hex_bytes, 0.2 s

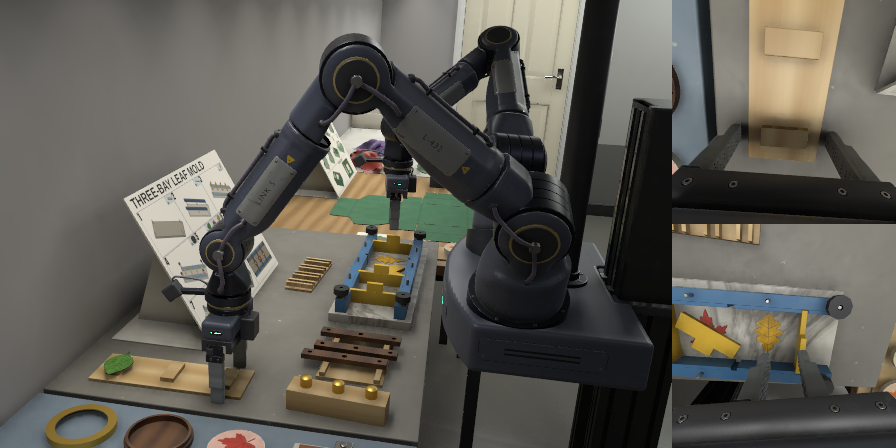R 151 464 1445, 0 100 0, 5 0 100, 31. L -150 556 904, 0 100 0, 17 0 99, 97. Base. Camera 570, 1 31 95, 100 -3 0

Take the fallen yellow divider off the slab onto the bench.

8685E07F07FC7FD44B8418008008008008008001F6800800800
